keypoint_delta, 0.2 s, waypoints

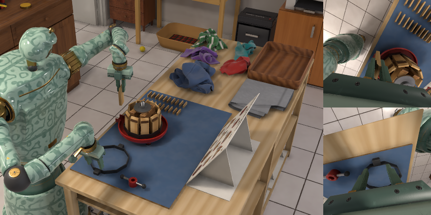R -262 1228 1349, 11 97 23, -89 -1 46, 50. L -181 1110 1747, 0 100 1, 98 0 -22, 13. Base. Camera 1297, 1 57 82, 100 -1 0

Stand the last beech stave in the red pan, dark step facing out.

R500514500500499500500499500 L493494464487500498512500491 B500500500
